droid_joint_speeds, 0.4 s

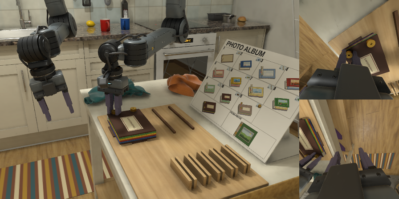R joints -13 -10 -6 107 7 -97 -23, 342 -134 912, -7 20 -98, 33 -92 -21, 60. L joints -6 5 -33 97 -70 -89 -101, 249 26 873, 0 0 -100, 40 92 0, 21. Torso joints 612. Base. Camera 1111 114 1283, -92 4 -40, 4 100 1

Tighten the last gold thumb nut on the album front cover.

[0.00, 0.00, 0.00, 0.00, 0.00, 0.00, 0.00, 0.37, 0.02, -0.01, 0.00, -0.02, -0.12, 0.00, -2.06, 1.00, 0.000, 0.000, 0.000, 0.000]
